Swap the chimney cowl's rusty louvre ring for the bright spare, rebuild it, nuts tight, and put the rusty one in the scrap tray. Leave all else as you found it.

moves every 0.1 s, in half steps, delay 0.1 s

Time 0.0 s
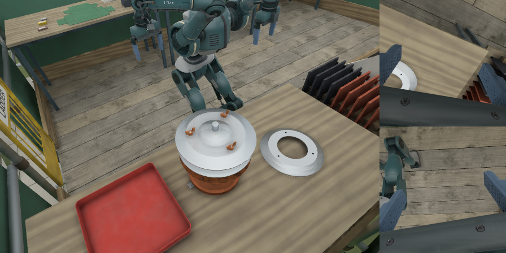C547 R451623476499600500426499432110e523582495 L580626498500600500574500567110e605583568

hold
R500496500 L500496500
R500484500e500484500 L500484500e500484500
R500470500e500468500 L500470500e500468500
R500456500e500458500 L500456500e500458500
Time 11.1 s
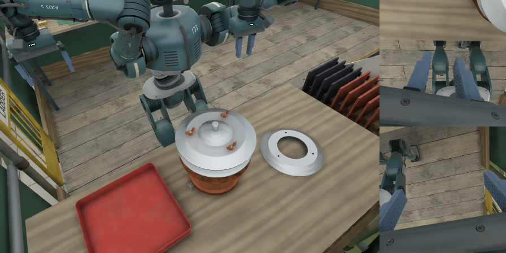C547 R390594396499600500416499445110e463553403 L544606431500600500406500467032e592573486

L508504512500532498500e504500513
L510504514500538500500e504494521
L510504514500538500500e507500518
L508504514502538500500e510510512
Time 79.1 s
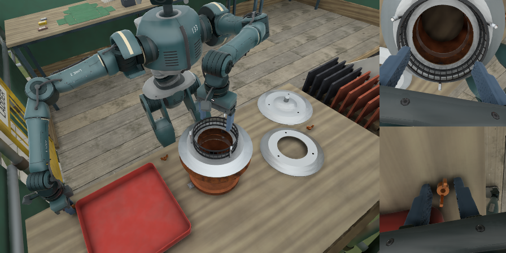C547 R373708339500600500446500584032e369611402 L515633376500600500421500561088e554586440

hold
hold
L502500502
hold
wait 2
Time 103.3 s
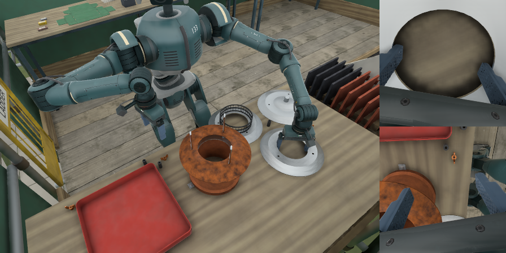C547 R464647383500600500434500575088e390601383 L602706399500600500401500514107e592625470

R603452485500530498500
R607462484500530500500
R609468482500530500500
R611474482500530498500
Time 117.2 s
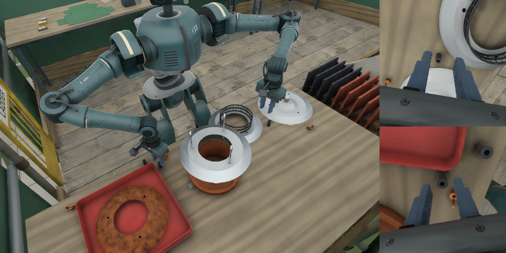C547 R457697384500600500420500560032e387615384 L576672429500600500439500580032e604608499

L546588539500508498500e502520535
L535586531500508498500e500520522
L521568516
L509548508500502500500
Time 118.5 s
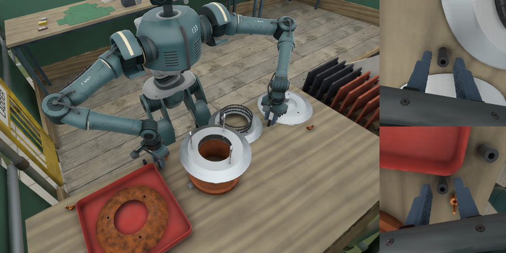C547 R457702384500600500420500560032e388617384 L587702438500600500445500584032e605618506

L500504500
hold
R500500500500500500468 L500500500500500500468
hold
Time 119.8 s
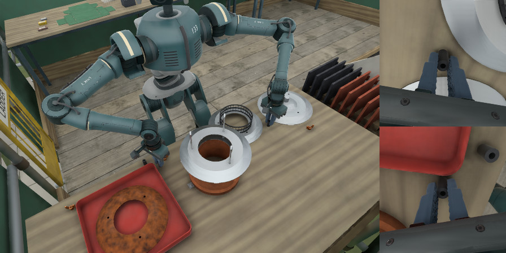C547 R457700384500600500420500560015e387616384 L587703438500600500445500584015e604619506

R500402500
R502396500
R507392497
R511394496
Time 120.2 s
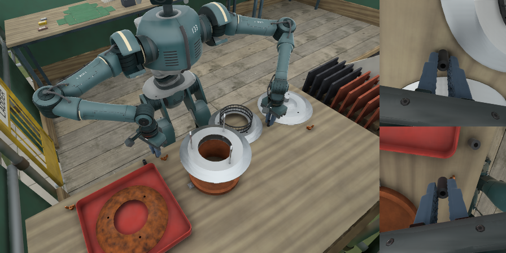C547 R458680384500600500420500560015e383610387 L587703438500600500445500584015e604619506

R522396492
R533398486
R548404481e551460469
R559412479e559456466
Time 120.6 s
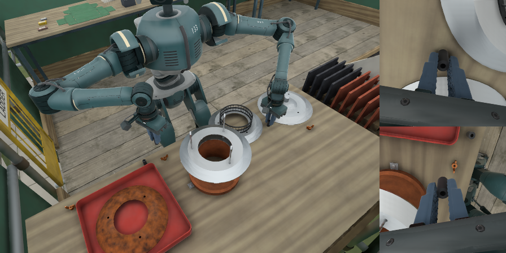C547 R462658382500600500420500560015e386604384 L587703438500600500445500584015e604619506

R568420474
R577430472
R583438469
R588448466
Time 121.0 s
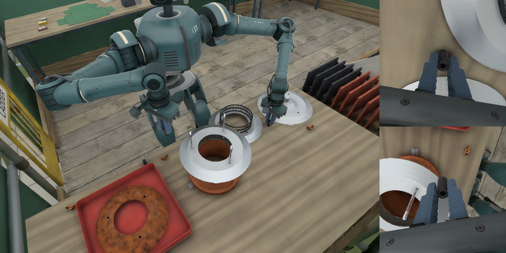C547 R476640377500600500420500560015e401596377 L587703438500600500445500584015e604619506

R592456465
R596464463
R598472464e601474495
R601478462e602478501
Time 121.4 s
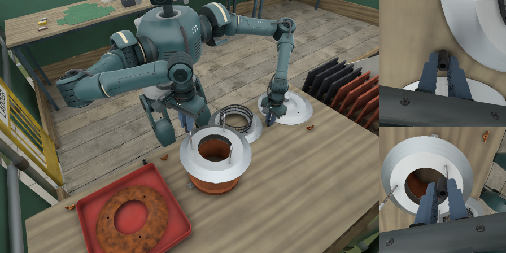C547 R496630369500600501420499560015e422590373 L587703438500600500445500584015e604619506

R601486460e602486507
R599494462
R586504465
R568510472
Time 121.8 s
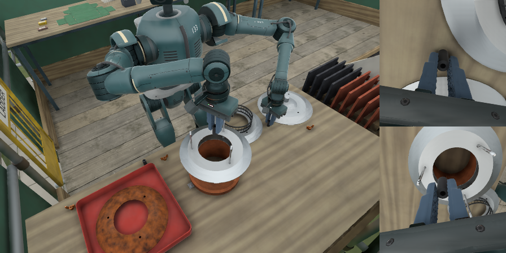C547 R517626362500600501420499560015e445586374 L587703438500600500446500584015e604619506

R540514481
R518516491
R505512497
hold
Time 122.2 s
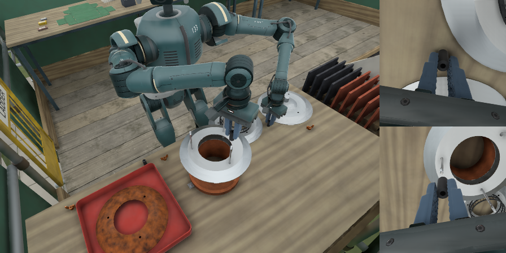C547 R527629358500600500420500560015e455587377 L587703438500600500446500584015e604619506

R500500498
hold
hold
R500512500
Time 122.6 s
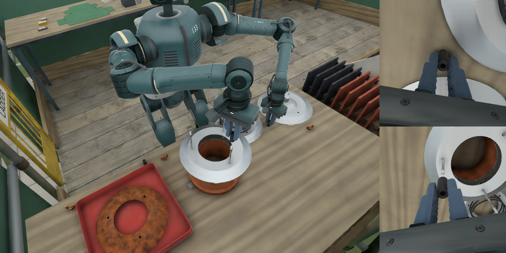C547 R527629358500600500420500560015e456588377 L587703438500600500445500584015e604619506

R500524500
R498530500
R498530500
R500528500
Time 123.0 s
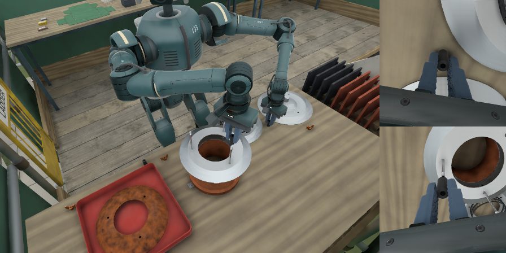C547 R527633358500600500420500560015e455590376 L587703438500600500445500584015e604619506

R502520500
R500510500
hold
hold
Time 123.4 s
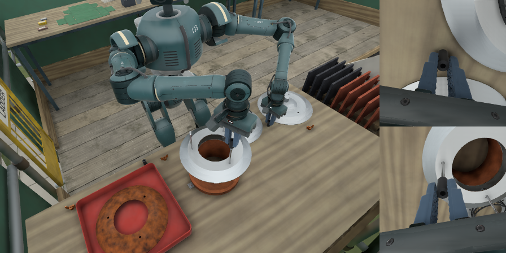C547 R527638358500600500420500560015e455592376 L587703438500600500445500584015e604619506

hold
R500512500
R500530500
R500554500
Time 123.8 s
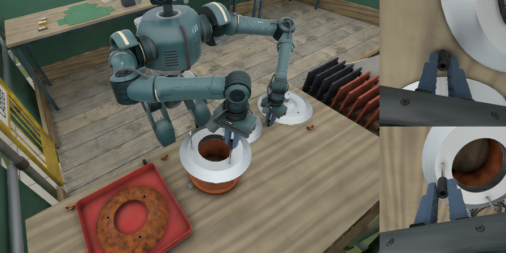C547 R527640358500600500420500560015e454592375 L587703438500600500445500584015e604619506

R500570500
R500578500
R500574500
R500556500
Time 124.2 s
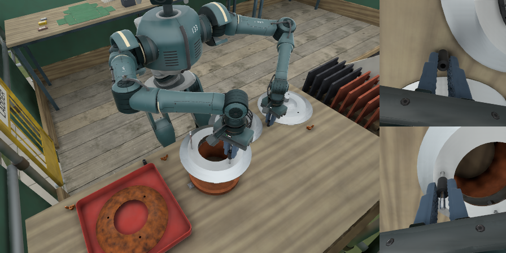C547 R527654358500600500420500560015e454599374 L587703438500600500445500584015e604619506

R500534500500500500517
R500516500
hold
hold
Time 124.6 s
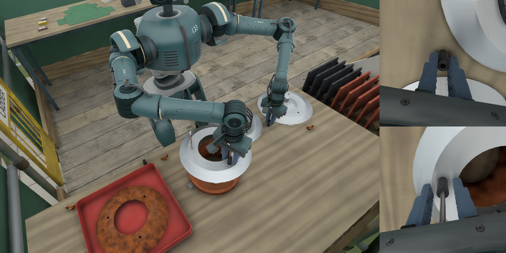C547 R527661358500600500420500560032e454603374 L587703438500600500445500584015e604619506

R500498500
R500488500
R500472500 L500498500
R500446500 L500486500
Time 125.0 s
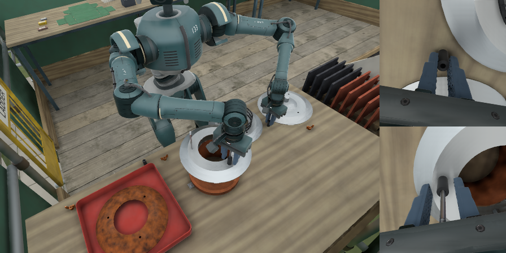C547 R527659358500600500420500560032e454603374 L587703438500600500445500584015e604619506

R500424500 L498472498
R500408502 L491450494
R498404502500498500500 L484430489
R480416506500496500500 L472416478
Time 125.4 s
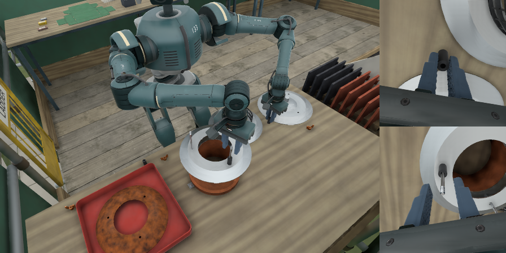C547 R527643358500600500420500560032e454596374 L586695437500600500446500584015e605617507

R459436515500494500500 L459412472
R428464523500494500500e425474490 L448414464e497468461
R409486530500492500500e401488487 L442420461e495466450
R398504534500492500500 L441424458e491468441
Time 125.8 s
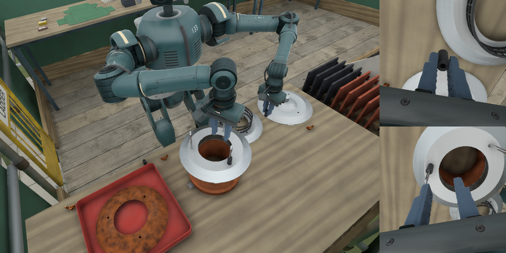C547 R516631361500600500418500557032e445589374 L577677431500600500446500584015e605611502

R398518536502492500500 L439426456
R398528536502492502500 L435428455500500502500
R400536534502492502500 L434430453
R402542532500492500500 L434432453
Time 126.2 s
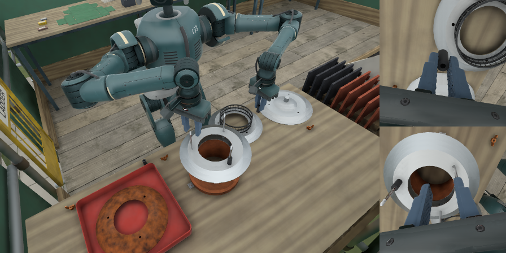C547 R495635369500600500414500551032e423591373 L564661422500600500446500584015e602604489

R404548533500492500500 L432434452
R406552533502492502500e405528527 L432436452
R411556532502490502500e410526534 L432436451
R415562531502490500500 L430438450
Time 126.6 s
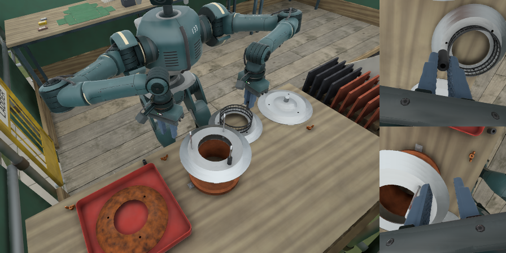C547 R474645375500600500411500546032e402597377 L549647412500600500446500584015e596597474

R415568529502492500500 L428440450
R420570526500492500500 L428442450
R426576527500492500500 L432446451
R432582524500492502500 L443456457
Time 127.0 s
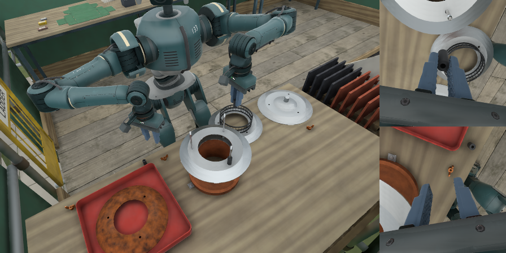C547 R457660381501600500408501540032e383605387 L534634401500600500446500584015e584590460

R439586521500492502500 L455470467
R448592519500490500500 L473486481
R456594516500492500500 L487498492
R467594512500492500500
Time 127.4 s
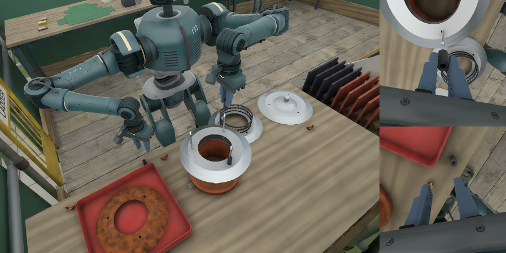C547 R444679386500600500406500534032e372610398 L525629395500600500446500584015e574586452

R478588506500494500500 L500502498
R489568502500494500500
R496544501 L500502500
R498522502
